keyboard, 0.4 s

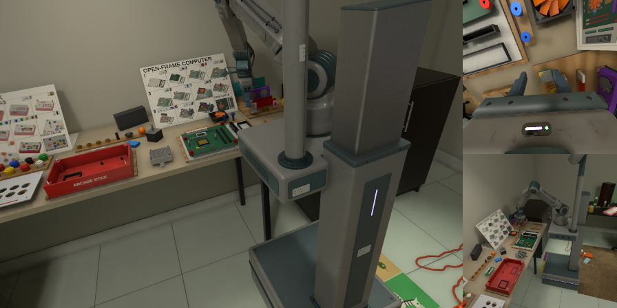R 21 462 1202, -1 100 0, -14 -1 99, 54. Base. Camera 544, -6 52 85, 99 11 0

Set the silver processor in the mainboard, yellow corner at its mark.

> d24 f22 w18 q10
